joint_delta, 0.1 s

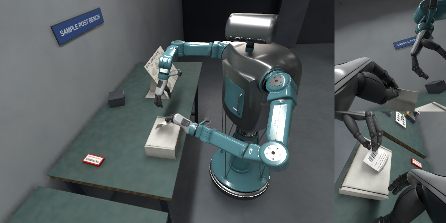R joints 103 34 -86 100 81 -75 32, 524 -104 978, -20 -13 -97, 80 55 -24, 68, tips 15 6 125, 21 88 125, 4 88 125. L joints 58 51 -75 113 116 19 -34, 539 57 962, 44 -75 -50, -60 17 -78, 0, tips 15 -43 124, 22 -52 125, 4 -54 125. Torso joints 255. Base. Camera 677 800 1604, -14 -78 -61, -96 25 -10

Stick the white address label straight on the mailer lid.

R500500500500500500500501t500500500i500500500m500500500 L451483526472408489559500t500494498i499504498m500501500
